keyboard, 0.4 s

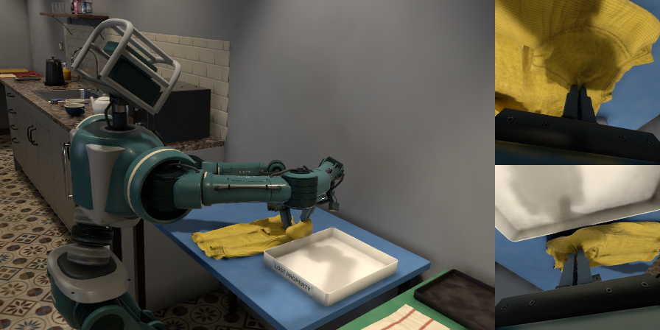R 219 591 1305, -25 91 33, -79 0 -62, 3. L 177 676 1404, 25 96 -14, 79 -12 60, 3. Base. Camera 1507, 2 31 95, 100 -5 0

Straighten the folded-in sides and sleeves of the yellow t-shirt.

R> x3 L> d3 f4 w1 z21
